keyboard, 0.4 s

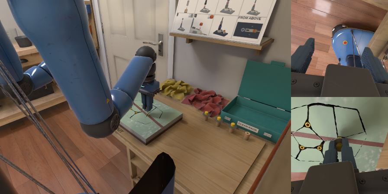R -7 428 654, 0 100 0, 80 0 -60, 12. L -321 406 850, 0 100 0, 78 0 -63, 94. Base. Camera 1318, -2 50 86, 100 4 0

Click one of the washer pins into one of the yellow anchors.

R> f19 x12
